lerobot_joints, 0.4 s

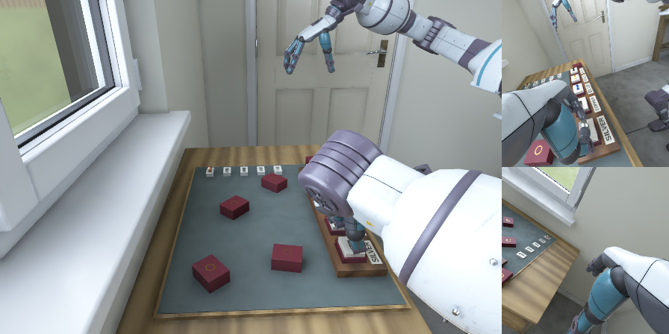R joints 81 99 -22 118 -89 73 -154, 589 -512 264, 0 0 -100, 100 0 0, 119, tips 21 -14 152, 30 130 154, 6 130 155. L joints 108 53 -67 105 116 -78 -34, 640 140 64, -28 -5 -96, -5 100 -4, 7, tips 24 -37 134, 27 -74 136, 9 -55 79. Torso joints 273. Base. Camera 843 619 452, -4 -90 -44, -100 5 -1
{"right_j1.pos": 81.1, "right_j2.pos": 99.0, "right_j3.pos": -21.7, "right_j4.pos": 118.4, "right_j5.pos": -88.7, "right_j6.pos": 73.4, "right_j7.pos": -154.1, "right_grip.pos": 100, "right_thumb_x.pos": 21.3, "right_thumb_y.pos": -13.6, "right_thumb_z.pos": 151.9, "right_index_x.pos": 29.9, "right_index_y.pos": 129.6, "right_index_z.pos": 153.6, "right_middle_x.pos": 5.8, "right_middle_y.pos": 130.3, "right_middle_z.pos": 154.5, "left_j1.pos": 107.9, "left_j2.pos": 52.7, "left_j3.pos": -67.0, "left_j4.pos": 104.8, "left_j5.pos": 116.4, "left_j6.pos": -77.6, "left_j7.pos": -33.7, "left_grip.pos": 6, "left_thumb_x.pos": 23.9, "left_thumb_y.pos": -37.5, "left_thumb_z.pos": 133.5, "left_index_x.pos": 26.7, "left_index_y.pos": -74.1, "left_index_z.pos": 136.4, "left_middle_x.pos": 8.9, "left_middle_y.pos": -55.4, "left_middle_z.pos": 78.7, "t1.pos": 272.9, "forward.pos": 0.0, "left.pos": 0.0, "turn_left.pos": 0.0}

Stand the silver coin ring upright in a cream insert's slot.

{"right_j1.pos": 81.1, "right_j2.pos": 98.9, "right_j3.pos": -21.6, "right_j4.pos": 118.4, "right_j5.pos": -88.8, "right_j6.pos": 73.5, "right_j7.pos": -154.1, "right_grip.pos": 100, "right_thumb_x.pos": 21.2, "right_thumb_y.pos": -13.5, "right_thumb_z.pos": 151.9, "right_index_x.pos": 30.0, "right_index_y.pos": 129.5, "right_index_z.pos": 153.6, "right_middle_x.pos": 5.7, "right_middle_y.pos": 130.2, "right_middle_z.pos": 154.5, "left_j1.pos": 107.7, "left_j2.pos": 52.5, "left_j3.pos": -67.2, "left_j4.pos": 104.2, "left_j5.pos": 116.6, "left_j6.pos": -78.0, "left_j7.pos": -33.9, "left_grip.pos": 0, "left_thumb_x.pos": 24.9, "left_thumb_y.pos": -48.3, "left_thumb_z.pos": 129.3, "left_index_x.pos": 28.6, "left_index_y.pos": -63.2, "left_index_z.pos": 131.0, "left_middle_x.pos": 9.0, "left_middle_y.pos": -55.3, "left_middle_z.pos": 79.4, "t1.pos": 273.0, "forward.pos": 0.2, "left.pos": 0.1, "turn_left.pos": 0.0}
